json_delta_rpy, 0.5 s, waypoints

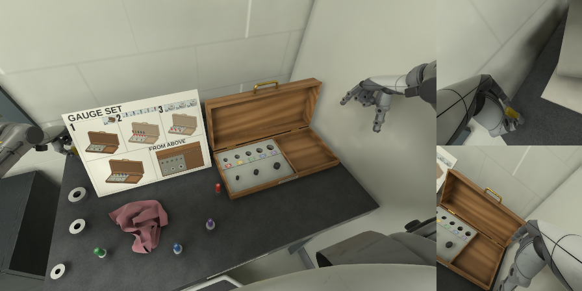R 422 -546 282, 0 0 -100, 100 0 0, 74, tips 9 -10 133, 17 112 134, 7 47 80, -11 43 72. L 767 360 55, 3 -3 -100, -88 48 -4, 12, tips 15 -31 134, 17 -70 135, 7 -47 80, -11 -43 72. Base. Head -18 50. Camera 128 -25 669, 61 -20 -77, -31 -95 0

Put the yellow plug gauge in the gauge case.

{"right": {"position": {"x": -0.4, "y": 0.0, "z": 0.1}, "rotation": {"roll": 0.0, "pitch": -0.1, "yaw": 0.0}, "thumb": {"thumb_x": 0.0, "thumb_y": 0.2, "thumb_z": 0.1}, "index": {"index_x": 0.7, "index_y": 0.1, "index_z": 0.0}, "middle": {"middle_x": 0.0, "middle_y": 0.0, "middle_z": -0.1}, "ring": {"ring_x": 0.0, "ring_y": 0.0, "ring_z": -0.1}}, "left": {"position": {"x": -0.2, "y": 0.3, "z": 0.4}, "rotation": {"roll": 0.1, "pitch": -0.1, "yaw": 0.0}, "grip": 0.03, "thumb": {"thumb_x": 1.0, "thumb_y": -5.0, "thumb_z": 0.0}, "index": {"index_x": 0.6, "index_y": 6.7, "index_z": 0.1}, "middle": {"middle_x": -0.1, "middle_y": -0.3, "middle_z": -0.1}, "ring": {"ring_x": 0.0, "ring_y": -0.4, "ring_z": -0.1}}}
